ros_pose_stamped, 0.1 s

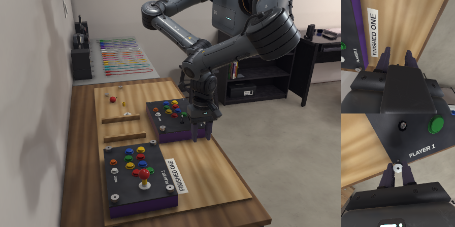R 193 92 112, 1 0 -100, -23 -97 0, 22. L 268 298 142, 0 0 -100, -100 0 0, 40. Base. Camera 597 1168 720, -22 -86 -46, -97 25 0
right_pose: {position: {x: 0.1931, y: 0.0923, z: 0.1121}, orientation: {x: -0.993, y: 0.118, z: -0.003, w: 0.000}}
right_gripper: {position: 0.0225}
left_pose: {position: {x: 0.2677, y: 0.2981, z: 0.1425}, orientation: {x: -0.708, y: 0.706, z: 0.001, w: 0.001}}
left_gripper: {position: 0.0400}
base: {forward: 0.0000, left: 0.0000, turn_left: 0.000}

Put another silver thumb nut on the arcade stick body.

right_pose: {position: {x: 0.1926, y: 0.0921, z: 0.0914}, orientation: {x: -0.993, y: 0.118, z: -0.003, w: 0.000}}
right_gripper: {position: 0.0176}
left_pose: {position: {x: 0.2673, y: 0.2981, z: 0.1427}, orientation: {x: -0.708, y: 0.706, z: 0.001, w: 0.001}}
base: {forward: 0.0000, left: 0.0001, turn_left: 0.000}
